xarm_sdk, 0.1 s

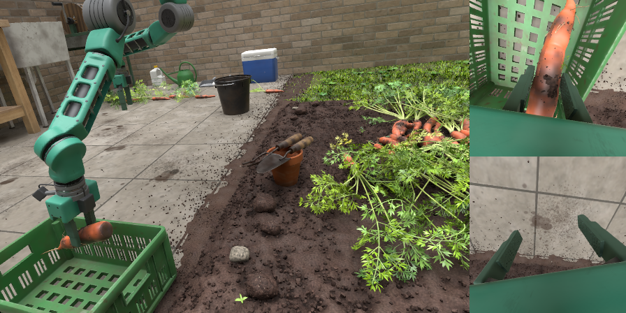R 286 -337 352, 2 1 -100, 25 -97 0, 104. L 60 423 186, 11 -2 -99, -17 -99 0, 44. Base. Camera -468 991 626, 19 -90 -38, -98 -16 -12
right.set_servo_cartesian([286.1, -337.0, 352.1, 180.0, -1.4, 14.2])
right.set_gripper_position(850)
left.set_servo_cartesian([60.0, 422.5, 185.6, 179.7, -6.7, -9.9])
left.set_gripper_position(363)
base.move(0.0, 0.0, 0.0)

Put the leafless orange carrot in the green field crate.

right.set_servo_cartesian([286.5, -336.7, 352.1, 180.0, -1.4, 14.2])
left.set_servo_cartesian([57.4, 424.1, 140.6, 180.3, 0.5, -9.9])
left.set_gripper_position(265)
base.move(-0.1, -0.1, 0.0)
